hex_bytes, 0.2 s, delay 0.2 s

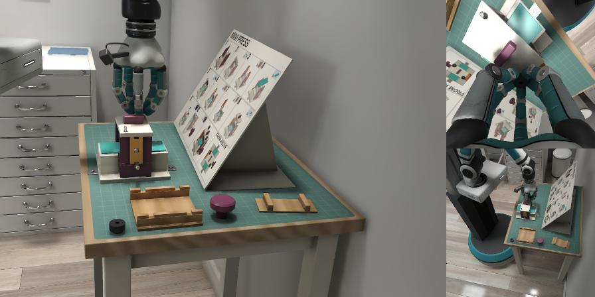R -155 287 972, 0 100 0, -8 0 100, 19, tips 0 -18 146, 16 -6 147, 12 14 147, -9 14 146, -17 -5 147. Base. Camera 411, 3 35 94, 100 -7 0

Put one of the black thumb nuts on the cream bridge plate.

8028068017FC804D11F8A800800800800800800800800800800800800800800800800800800
